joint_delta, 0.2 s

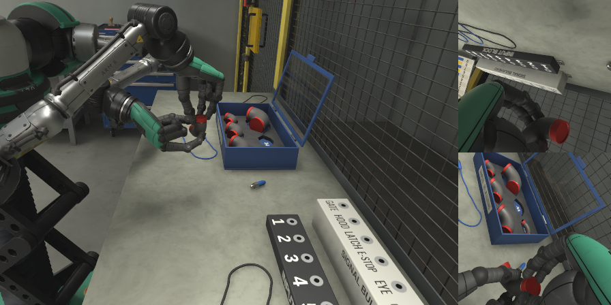R joints 78 28 -48 97 75 -82 -5, 530 -12 223, 9 3 -100, 46 88 7, 16, tips 17 30 124, 25 59 125, 6 64 125, -10 43 56, -22 42 51. L joints 94 21 -98 119 11 -93 -28, 523 -2 187, 89 44 8, -39 67 63, 19, tips 14 -33 123, 24 -66 126, 6 -67 126, -10 -43 56, -22 -42 51. Torso joints 241. Base. Camera 684 -641 462, -12 89 -45, 99 16 5

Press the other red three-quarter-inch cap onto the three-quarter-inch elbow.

R494503499504497503499485t502530487i496484494m500483493r500499500l500500500 L496502496498503502500485t505470487i498515495m500515494r500500500l501500500 B500500500
